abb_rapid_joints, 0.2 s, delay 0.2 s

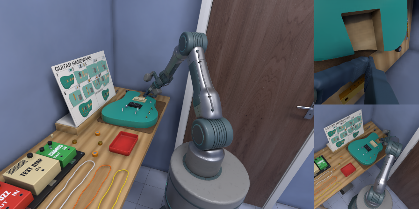R joints 54 39 100 68 27 6, 518 -484 14, 61 -12 -78, 68 -43 60, 0. Torso joints 99. Base. Camera 85 601 575, 26 -84 -47, -94 -34 9
MoveAbsJ [53.6,38.6,99.9,67.8,27.1,5.8], vmax, fine, tool0;
g_MoveTo 0.0;
Set_torso [98.5];
Set_base [0.0,0.0,0.0];

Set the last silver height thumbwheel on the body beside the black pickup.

MoveAbsJ [54.5,36.4,104.9,73.8,23.0,3.8], vmax, fine, tool0;
